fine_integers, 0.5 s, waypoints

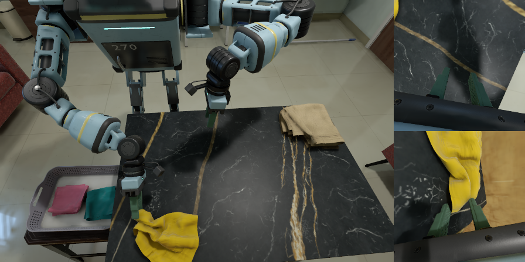R 694 5 785, 76 0 -65, 65 -2 76, 37. L 442 257 921, 12 -13 -98, -99 -2 -12, 37. Base. Camera 882 175 1471, -58 5 -81, 7 100 1
69394,529,78517,17291,16949,7990,3677,44160,25655,92138,22158,-22000,2791,3681,0,0,0

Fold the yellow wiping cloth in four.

70060,496,78434,17285,16953,7996,3677,44153,25632,92125,22157,-21999,2793,3681,-23,11,0
